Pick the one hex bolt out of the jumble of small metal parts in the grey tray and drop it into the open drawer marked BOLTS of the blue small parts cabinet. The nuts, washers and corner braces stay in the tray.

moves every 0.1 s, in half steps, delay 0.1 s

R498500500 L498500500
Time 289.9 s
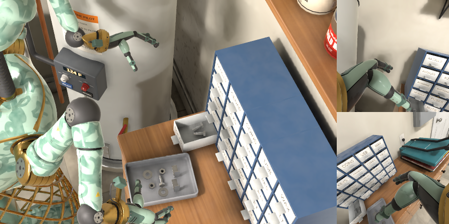C559 R501810376529552581576539448081t513490603i518589604m503590605e462753398 L493818487574549454443510419081t513510603i518411604m503411605e418769521

Lm500501500
Li498500500m500516499
Li496500500m500537488
Li496500500m501547468
Li497500500m502536463
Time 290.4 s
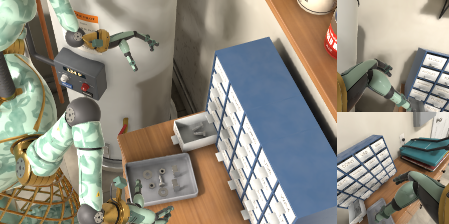C559 R502810377529552581576539448081t513490603i518589604m503590605e462753398 L493818487574550454443510419069t513510603i515411604m504447593e418769521

Lm501516473
Lm501504488
Lm500502494
Lt500499500m500500496
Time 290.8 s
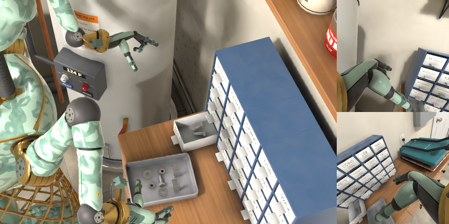C559 R502810377529552581576539448081t513490603i518589604m503590605e462753398 L493818487574550454443510419061t513511603i513411604m505463566e418769521

L499508488502502502500t500491501i500508501m500500497
L502520474504508504500t500487501i500511501
L506536451507514507500t500485501i500513501
L510552431509518509500t500487500i500513500
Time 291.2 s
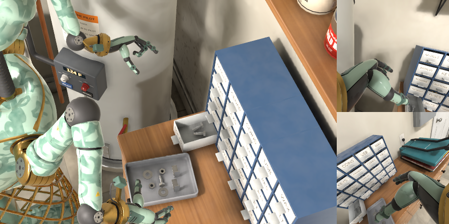C559 R501810377529552580576539448081t513490603i518589604m503590605e462753398 L494823481569553451438510422043t513498605i513422605m505463563e425769518

L513558417509522511500t500488500i500513500
L515558413511524513500t500487500i500512500
L513560413511524513500t500488500i500512500
L511560413511524513500i500505500
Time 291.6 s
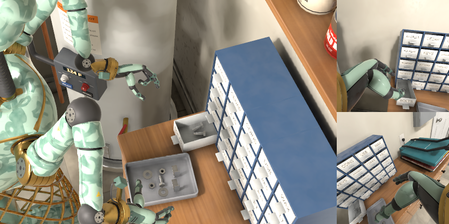C559 R502811376529552580576539448081t513490603i518589604m503590605e462753398 L498837462555563446425510435021t513484605i513437605m505463563e442774505

L511560415511524513500t500499500i500505500
L512562419511522513500t500497500i500504500
L514566423509522513500t500497499i500505499
L514570425509524513500t501487497i501513497m500500498
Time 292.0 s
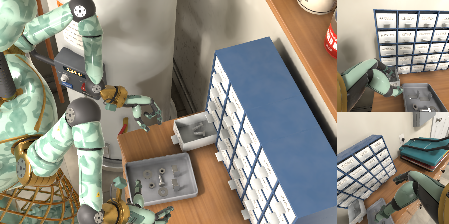C559 R502810376529552581576539448081t513490603i518589604m503590605e462753398 L500851443538573443414506450014t513479605i513443605m505463563e452782490

L512572431511524513500t500497499i500503499m500500499
L513572441511522511500t501492498i501507498m500500498
L511562457509518509500t499505502i499494502m500500501e513558467
L506546475506512505500e507550489
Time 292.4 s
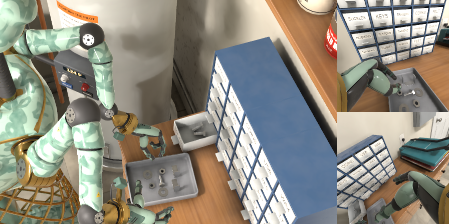C559 R502811376529552581576539448081t513490603i518589604m503590605e462753398 L503867429522580444407501464003t514472603i514450604m505463561e457793479

L501528492502506504500
hold
Lt500501500
hold
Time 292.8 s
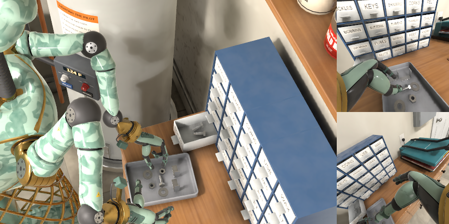C559 R502810376529552581576539448081t513490603i518589604m503590605e462753398 L504871427519581444406500467011t512478605i513444606m505463562e457797479

hold
hold
hold
L494500504
hold
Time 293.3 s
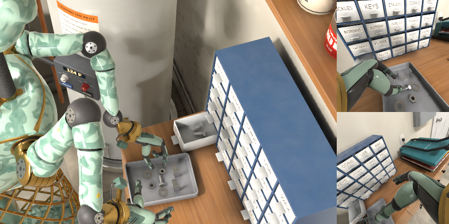C559 R502811376529552581576539448081t513490603i518589604m503590605e462753398 L504871427519581444406500467012t512478605i513444606m505463562e457797479

hold
hold
L498500498
L503508488e501518490
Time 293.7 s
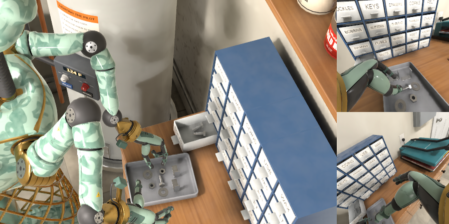C559 R502810376529552581576539448081t513490603i518589604m503590605e462753398 L503871427519581444406500467012t512478605i513444606m505463562e457797479

L506516477e503532486
L510524471e500546480
L510530469e498554478
L506534475e495554482
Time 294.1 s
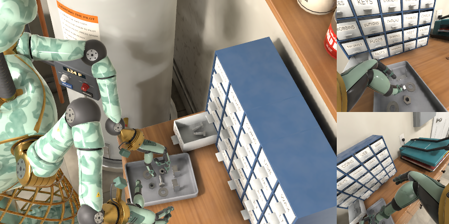C559 R502810376529552581576539448081t513490603i518589604m503590605e462753398 L506876421519581444406500467012t512478605i513444606m505463562e457806476

L503532484e493550487
L501528492e491542491
L498524496e492536495
L496520500e494528495
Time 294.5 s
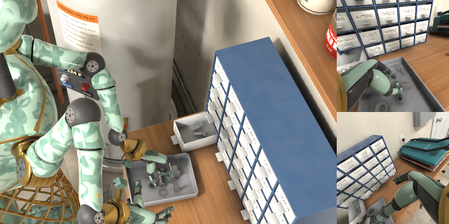C559 R502811376529552581576539448081t513490603i518589604m503590605e462753398 L507883418519581444406500467012t512478605i513444606m505463562e455815474

L498514502e494520496
hold
hold
hold
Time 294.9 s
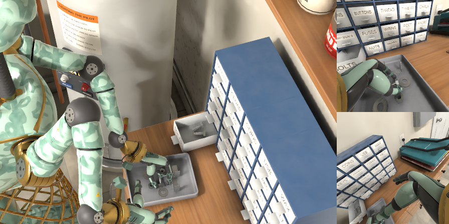C559 R501810376529552581576539448081t513490603i518589604m503590605e462753398 L507885418519581444406500467012t513478605i513444606m505463562e455817474

Lt499495500i500505500
Lt499494500i500506500
Li500506500
Lt499494500i500507500
Lt500496499i501505499
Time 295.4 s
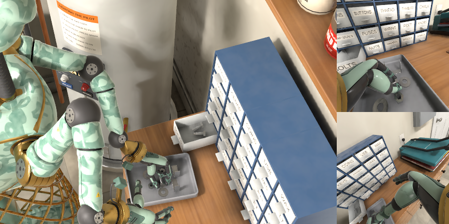C559 R502810376529552581576539448081t513490603i518589604m503590605e462753398 L507885418519581444406500467006t513474605i513448606m505463562e455817474

Lt500492497i501508497m500500498
Lt500488496i502512495m500500497
Lt500487496
Li502511496m500500497
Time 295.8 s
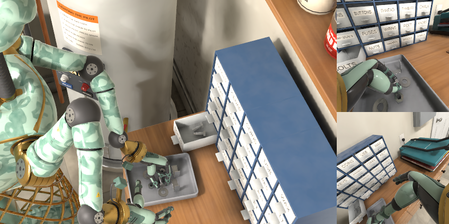C559 R502811376529552581576539448081t513490603i518589604m503590605e462753398 L507885418519581444406500467004t514474605i513450605m505463560e455817474

hold
Lm500500497
L496496502
L496490502e500500506
L496482502t500491498i501508498m500500498e501498512
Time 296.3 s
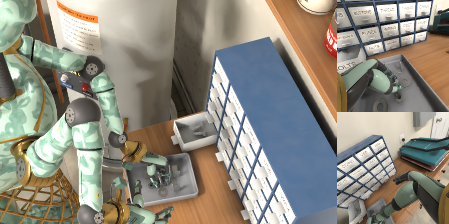C559 R502811376529552581576539448081t513490603i518589604m503590605e462753398 L507884418519581444406500467004t513474605i513450605m505463557e455817475

L494474502t501493498i501505498m500500498e503490512
L496466502
L498462502i501506498
L498464502m500500501
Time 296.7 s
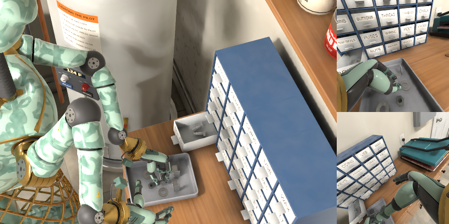C559 R502810376529552581576539448081t513490603i518589604m503590605e462753398 L507878419519581444406500467005t513473605i513449605m505463555e456812477

L498470504
L498482504
hold
hold
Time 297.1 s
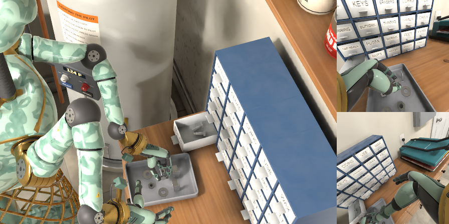C559 R502810376529552581576539448081t513490603i518589604m503590605e462753398 L508873419519581444406500467005t513473605i513449606m505463556e457809478

hold
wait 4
L503490518500496500500
L513482537500490502500
L525476562500486502500
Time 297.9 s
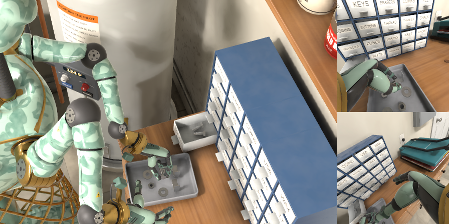C559 R502810376529552581576539448081t513490603i518589604m503590605e462753398 L509872421520581445406499465005t513473605i513449606m505463556e457807481

L535474581500480504500
L539478591500478504500
L543484591502478504500
L545492591502478504500
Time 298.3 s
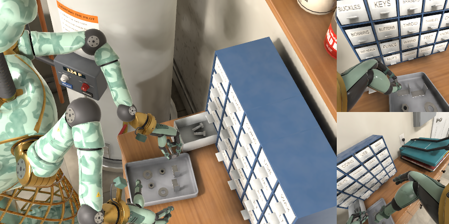C559 R502810376529552581576539448081t513490603i518589604m503590605e462753398 L517867439526582448413497452005t513473605i513449606m505463556e456801488

L545504585500478504500
L541526567500480504500t502493498i501508498
L534546543502484502500t502491498i501509498m500500499
L522552518502490502500t502490497i501510497
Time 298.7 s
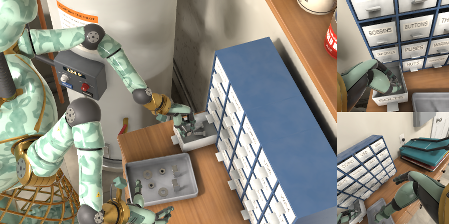C559 R502810376529552581576539448081t513490603i518589604m503590605e462753398 L528870456530583453421494439004t514473605i513449606m505463556e456806487

L510548501t501489497i501511497m500499498
L502536494t501488497i502512496
L496524494t501488496m500499498
L494512496t501490497i502510496
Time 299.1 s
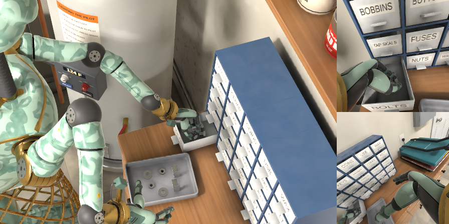C559 R502811376529552581576539448081t513490603i518589604m503590605e462753398 L532880456531583454423493437004t514473605i513450606m505462554e455815480

Lt500493498i501507498
L492498503500498498500t500494498i500506498m500501501
Lm500501502
Li501506498
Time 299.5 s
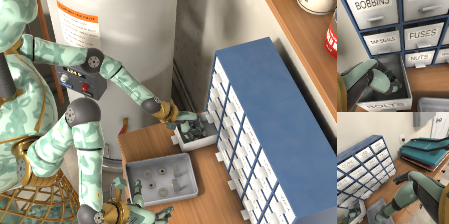C559 R502810376529552581576539448081t513490603i518589604m503590605e462753398 L532881456532583454423494436005t514473605i513449606m505462553e455816480

Lt500495499i501505499
Lt500498500i500502500m500500499
L490494503t500501500i500499500
L490492503t500502500i500498500
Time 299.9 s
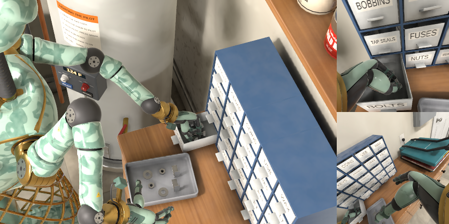C559 R502811376529552581576539448081t513490603i518589604m503590605e462753398 L532881456532583454424494436006t514474605i513449606m505463554e455815480

L490492503t500503500i499497500
L490486505t500504500i499496500
L489476507i500496500m500501503
L483462509i500497499m500501506e502466530
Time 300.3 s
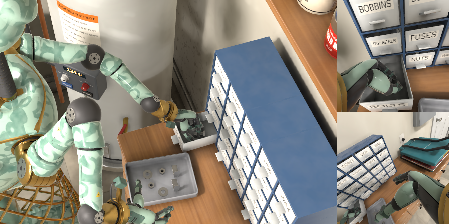C559 R502810376529552581576539448081t513490603i518589604m503590605e462753398 L532878457532583455423494436011t514477605i512445606m505463554e456812483

L477448514t499500499e499456542
L465436519t499500500
L449430520m500500502
L433436519i500501500m500500502
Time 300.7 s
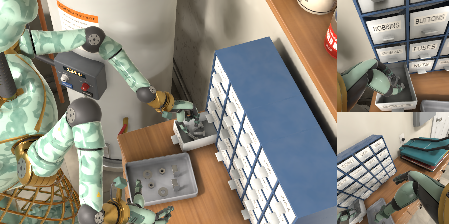C559 R502811376529552581576539448081t513490603i518589604m503590605e462753398 L526866460532583455424495436012t513478605i513443605m505464559e454798494

L425448516
L435466513m500500502
L452482508
L474492504m500499501
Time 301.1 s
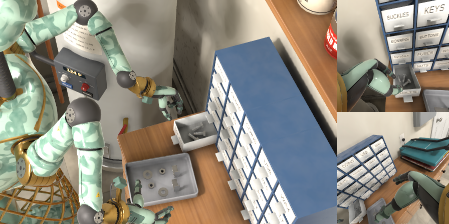C559 R501810376529552581576539448081t513490603i518589604m503590605e462753398 L513856463533583454424495436012t513479605i513443605m506464561e449789504

hold
hold
hold
hold
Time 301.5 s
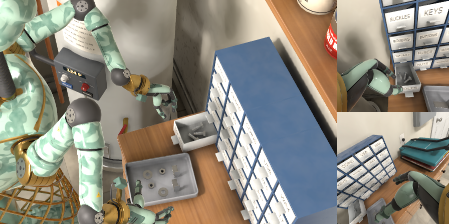C559 R502811376529552581576539448081t513490603i518589604m503590605e462753398 L511855463532583455423494436013t513479605i513444605m506463562e449789504

hold
hold
hold
hold
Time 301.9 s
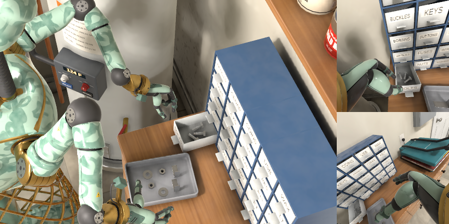C559 R501810376529552581576539448081t513490603i518589604m503590605e462753398 L511855463532583454423494436013t513479605i513444605m506463562e449789504

hold
hold
hold
